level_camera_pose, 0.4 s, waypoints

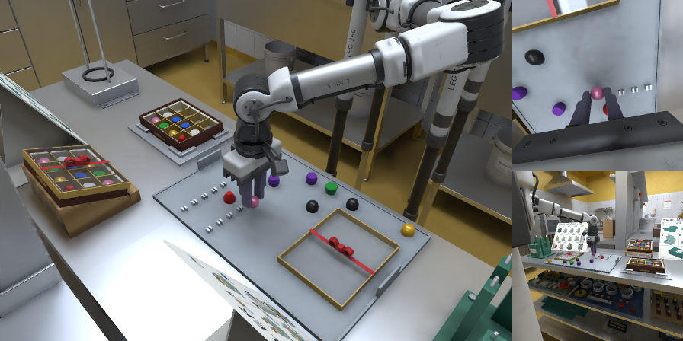R -3 555 593, 0 100 0, -70 0 -71, 25. Camera 604, 0 63 77, 100 -1 0
R499639398500600500430500429025

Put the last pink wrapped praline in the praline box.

R493628413501600500419501441023
